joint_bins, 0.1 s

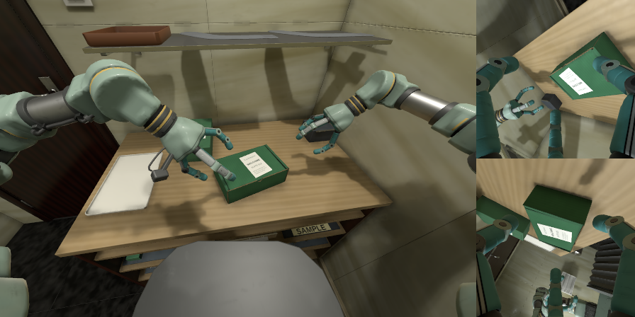R joints 98 50 -94 73 -76 90 -9, 581 -247 174, 5 65 -76, -100 1 -6, 103, tips 0 -60 146, 52 30 147, -52 30 146. L joints 99 45 -76 127 -94 76 158, 388 45 231, 6 -61 -79, -6 78 -62, 103, tips 0 60 147, 51 -30 147, -52 -30 146. Torso joints 258. Base. Head 0 43. Camera 109 -1 518, 73 0 -69, 0 -100 0

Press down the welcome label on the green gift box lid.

done
